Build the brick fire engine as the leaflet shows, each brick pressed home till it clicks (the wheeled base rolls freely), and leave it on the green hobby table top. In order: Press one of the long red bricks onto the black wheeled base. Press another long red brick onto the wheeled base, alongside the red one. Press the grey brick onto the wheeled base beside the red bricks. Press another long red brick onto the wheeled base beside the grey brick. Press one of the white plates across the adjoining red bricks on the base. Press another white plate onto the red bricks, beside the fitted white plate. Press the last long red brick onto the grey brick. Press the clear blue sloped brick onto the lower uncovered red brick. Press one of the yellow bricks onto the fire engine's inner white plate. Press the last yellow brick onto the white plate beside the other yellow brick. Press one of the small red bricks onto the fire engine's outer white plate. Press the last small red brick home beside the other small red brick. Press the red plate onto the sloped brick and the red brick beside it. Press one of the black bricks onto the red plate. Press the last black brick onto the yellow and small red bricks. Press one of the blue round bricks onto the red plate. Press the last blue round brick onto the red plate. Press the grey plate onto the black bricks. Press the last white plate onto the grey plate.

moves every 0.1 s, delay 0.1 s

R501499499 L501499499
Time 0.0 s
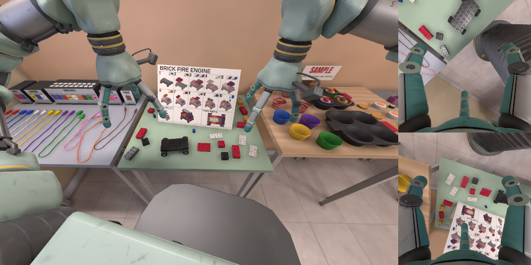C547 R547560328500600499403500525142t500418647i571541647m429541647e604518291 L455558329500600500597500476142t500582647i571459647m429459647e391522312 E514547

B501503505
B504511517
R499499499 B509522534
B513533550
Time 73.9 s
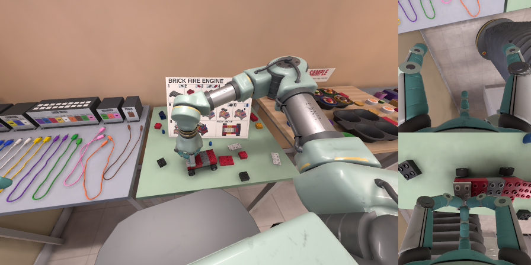C545 R492613328500600499596499472005t500488631i509505631m492505631e559537341 L392558268500600500588500547142t500582647i571459647m429459647e359530214 E482545

R501501501
R501503500
R501508499m498501502
R501511499
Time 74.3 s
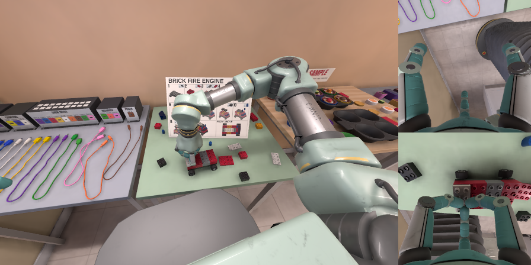C545 R492614329500600500596500472007t500488632i510505633m490506632e559537342 L392558268500600500588500547142t500582647i571459647m429459647e359530214 E482545

R501515499
R502518499500500500500i501501501m500500501
R502520500
R503519500t500496504i501501502m499502503
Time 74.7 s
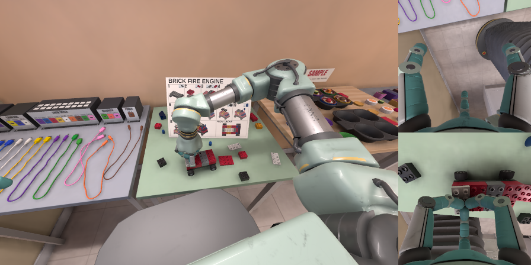C545 R491616330499600501596501472004t500491629i509505630m491505629e559539343 L392558268500600500588500547142t500582647i571459647m429459647e359530215 E482545

Rt500499502i499500501m500501502
Rt500500501i496499500m502499501
Rt500503500i494497498m505498499
Ri493497499
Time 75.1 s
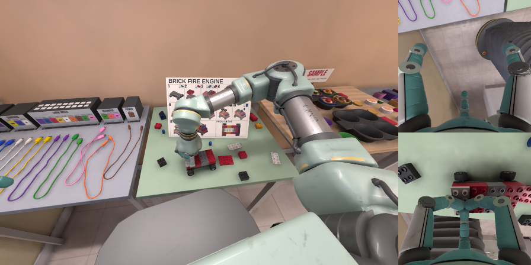C545 R491617330499600501596501472000t500492627i507504627m493503626e558539343 L392558268500600500588500547142t500582647i571459647m429459647e359530216 E482545

R503515499t500503501i494497499m505498500
R503514499
R503508499
R504501499
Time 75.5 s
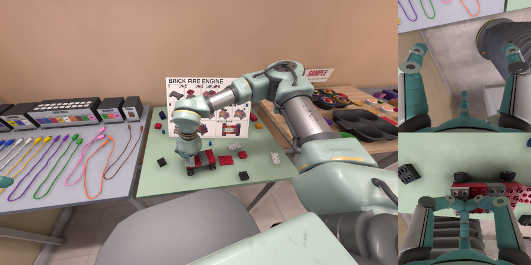C545 R491617330499600501596501472000t500492627i507503627m493504626e558539343 L392558268500600500588500547142t500582647i571459647m429459647e359530216 E482545

R503499499
R503497499t500502500m504498499
R501493498t500500501i497499499m502499500
R502488498t500495502i503502502m496502502
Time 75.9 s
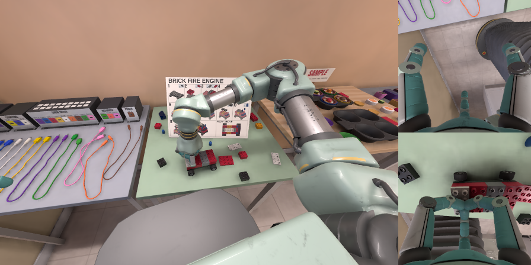C545 R492616329500600500596500472000t500492629i506503629m494503629e559538342 L392558268500600500588500547142t500582647i571459647m429459647e359530214 E482545

R507484499t500485504i514508503m486508504
R516483500500502500500t500485504i514508503
R532487501500504500500t500490501m490506502
R546491502500506500500i505503501
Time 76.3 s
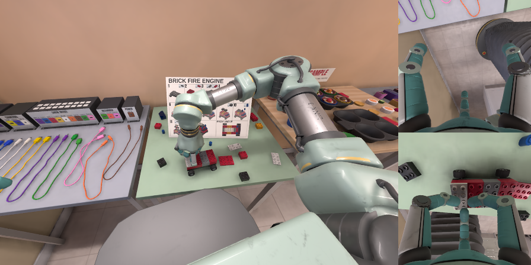C545 R495611329500600500596500471026t500478634i518510632m482510632e564535341 L392558268500600500588500547142t500582647i571459647m429459647e359530214 E482545

R562496503500508500500e561496485
R571498504500509500500
R576499504500510500500
R577499503500510500500
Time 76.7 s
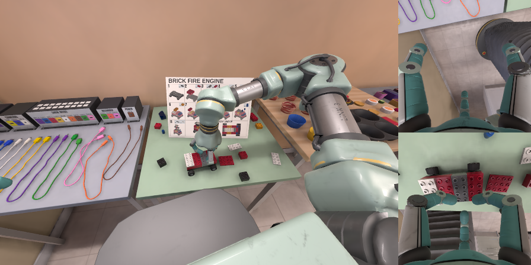C545 R515610330500600500593500462032t500476633i521512633m479512633e586534334 L392558268500600500588500547142t500582647i571459647m429459647e359530214 E482545

R578499503500510500500
R578499504500510500500
R578500504500510499500
R577500504500510499500
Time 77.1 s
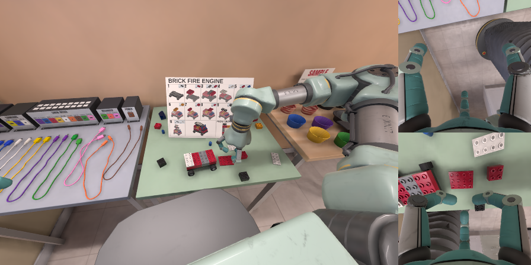C545 R540610332499600500588501452032t500476633i521512633m479512633e612538318 L392558268500600500588500547142t500582647i571459647m429459647e359530214 E482545

R577503504500510499500
R577507504500510499500
R576515504500509499500
R572522503500509499500
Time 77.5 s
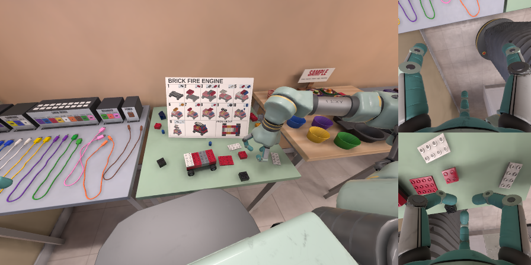C545 R566612334499600500581500442032t500476633i521512633m479512633e630547298 L392558268500600500588500547142t500582647i571459647m429459647e359530215 E482545

R562526502500508499500
R549526501500506499500
R531519501501504499500
R516513501
